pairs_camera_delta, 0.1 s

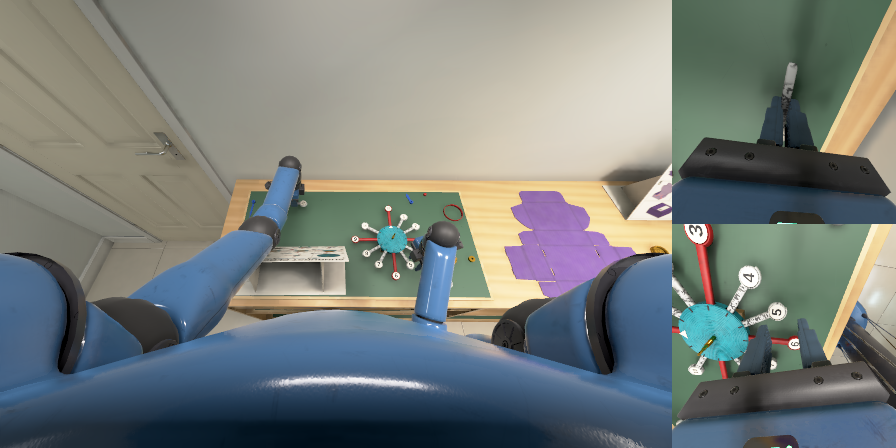R 284 135 792, 0 47 88, 31 84 -45, 36. L -181 -94 976, -10 47 88, -3 -88 47, 10. Base. Head 0 62. Camera 871, 0 -47 -88

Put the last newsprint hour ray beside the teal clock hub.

R: position x=-1 y=+0 z=+0 | L: position x=-1 y=+0 z=+0 grip=-10 | base forward=+0 left=-47 turn_left=-0.1
